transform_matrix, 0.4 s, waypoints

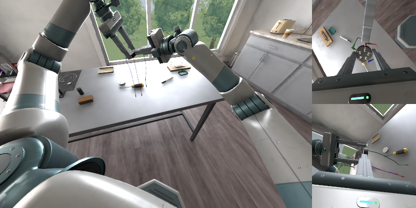R 612 346 1193, 19 93 -31, 27 -36 -89, 0. L 619 397 1176, 28 -35 -89, -96 -19 -23, 60. Camera 130 36 1393, 63 28 -72, 40 -92 0
right matrix: 0.943 0.272 0.193 0.612 -0.088 -0.356 0.930 0.346 0.322 -0.894 -0.312 1.193; gripper: 0.000
left matrix: 0.090 -0.956 0.279 0.619 -0.918 -0.188 -0.348 0.397 0.386 -0.225 -0.895 1.176; gripper: 0.060

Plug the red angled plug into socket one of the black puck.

right matrix: 0.942 0.273 0.196 0.604 -0.092 -0.353 0.931 0.315 0.324 -0.895 -0.308 1.202
left matrix: -0.241 -0.931 0.273 0.618 -0.925 0.135 -0.354 0.392 0.293 -0.338 -0.894 1.177; gripper: 0.049
